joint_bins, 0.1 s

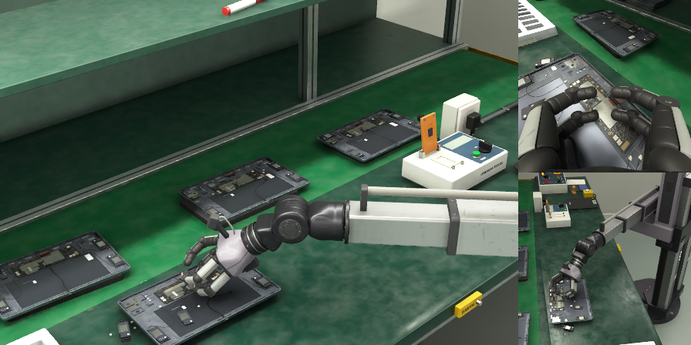R joints -88 161 161 1 -35 84, 77 1003 35, 1 82 -57, 100 3 7, 17, tips 18 -17 131, 18 16 130, -18 16 131, -18 -16 130. Torso joints 604. Camera -1164 749 978, 87 8 -49, 8 -100 -2

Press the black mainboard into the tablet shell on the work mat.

128 128 128 128 126 129 34 128 128 128 128 128 128 128 128 128 128 128 128 128
